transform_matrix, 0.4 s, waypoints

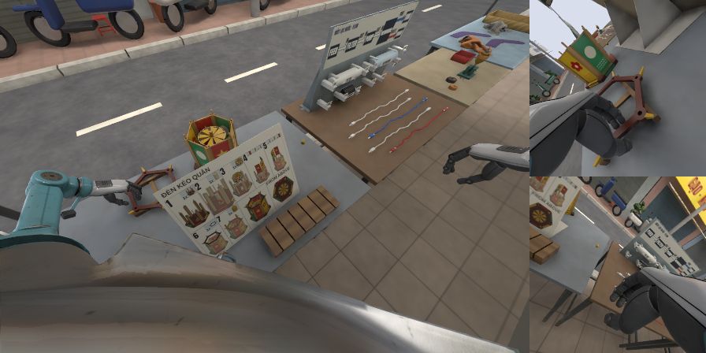R 520 -430 238, 3 -1 -100, 81 59 2, 21, tips 15 29 124, 24 65 125, 6 65 125. L 271 600 28, 0 0 -100, -81 58 0, 28, tips 15 -25 124, 24 -68 125, 7 -68 125. Base. Head 15 56. Camera 107 18 648, 54 15 -83, 26 -97 0
right matrix: -0.586 0.809 0.034 0.520 0.810 0.587 -0.006 -0.430 -0.024 0.024 -0.999 0.238; gripper: 0.021; thumb: 0.015 0.029 0.124; index: 0.024 0.065 0.125; middle: 0.006 0.065 0.125
left matrix: -0.583 -0.812 -0.004 0.271 -0.812 0.583 -0.001 0.600 0.003 0.002 -1.000 0.028; gripper: 0.028; thumb: 0.015 -0.025 0.124; index: 0.024 -0.068 0.125; middle: 0.007 -0.068 0.125
base: 0.000 0.000 0.000
head: 0.263 0.978

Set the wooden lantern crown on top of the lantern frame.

right gripper: 0.022
left matrix: -0.584 -0.812 -0.003 0.271 -0.812 0.584 0.000 0.601 0.002 0.002 -1.000 0.028; gripper: 0.018; thumb: 0.015 -0.030 0.124; index: 0.024 -0.064 0.125; middle: 0.007 -0.063 0.125
head: 0.261 0.978
